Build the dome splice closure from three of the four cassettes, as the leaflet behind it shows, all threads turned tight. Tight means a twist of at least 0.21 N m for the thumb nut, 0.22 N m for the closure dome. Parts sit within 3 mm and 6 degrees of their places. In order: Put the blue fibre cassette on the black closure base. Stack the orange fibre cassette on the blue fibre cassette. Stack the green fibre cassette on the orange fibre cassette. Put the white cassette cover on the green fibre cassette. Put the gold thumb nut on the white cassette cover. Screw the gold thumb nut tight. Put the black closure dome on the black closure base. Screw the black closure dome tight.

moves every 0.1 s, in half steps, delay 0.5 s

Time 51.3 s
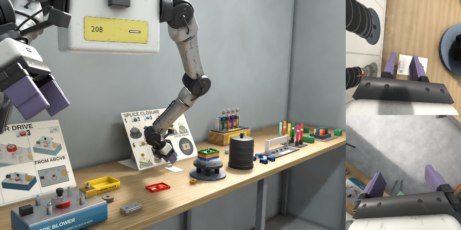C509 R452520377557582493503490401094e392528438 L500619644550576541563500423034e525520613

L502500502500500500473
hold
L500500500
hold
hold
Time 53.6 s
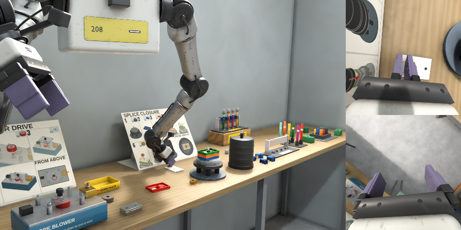C509 R452520377557582493503490401094e392528438 L499621644550576541564500423009e523521612

L523440481500444500500
L529450474500444500500e574446490
L532456470500446500500
L538464464500446500500
L542470462500444500500
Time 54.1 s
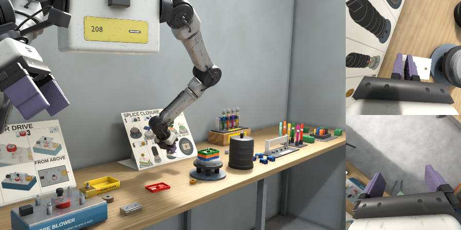C509 R452520377557582493503490401094e392528438 L501604644535576554584500446009e537509617

L548478455500444500500
L552484451500444500500
L555490447500446500500
L559494445500446500500
L557498447500450500500
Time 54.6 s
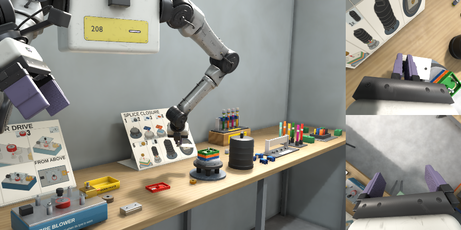C509 R452520377557582493503490401094e392528438 L509592636505576564600500492009e555494615

L552500451498456500500
L540500460498464500500
L532500468500472500500
L521500479500480502500
L513500487500488500500
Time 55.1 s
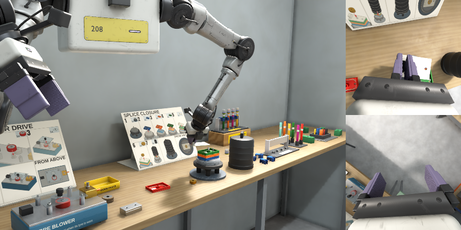C509 R452520377557582493503490401094e392528438 L523588623474577559591500541009e570481608

hold
L500500500500498500500
hold
hold
L500500500
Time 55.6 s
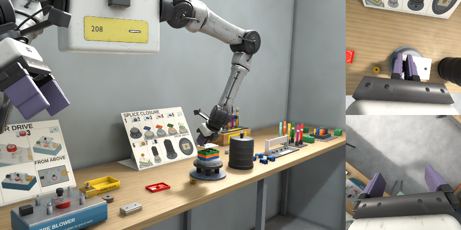C509 R452520377557582493503490401094e392528438 L532588614459577549577500563009e575476604

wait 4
L500502500
L500504500
L500506500
L500508500
L500512500502500500500
L500512500
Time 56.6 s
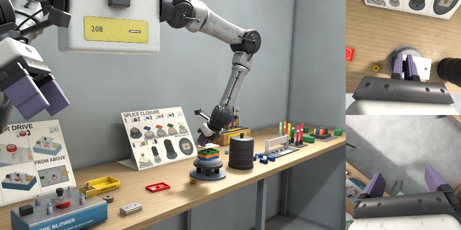C509 R452520377557582493503490401094e392528438 L532588614459577549576500564009e575476604

L500512500
L500512500
L500512500
L500510500
hold
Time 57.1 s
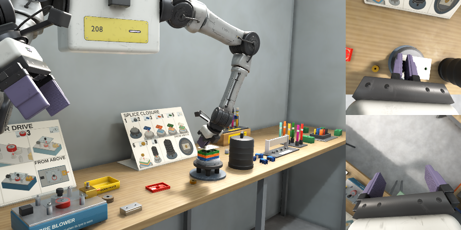C509 R452520377557582493503490401094e392528438 L532591614459577549576500565009e574477604

L500502498
hold
hold
L500500500500500500515
hold
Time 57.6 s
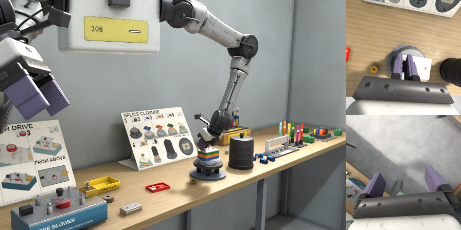C509 R452520377557582493503490401094e392528438 L532593614459576549576500564009e573480605

hold
hold
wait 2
L500496500
L500486500
L498474494498500498526
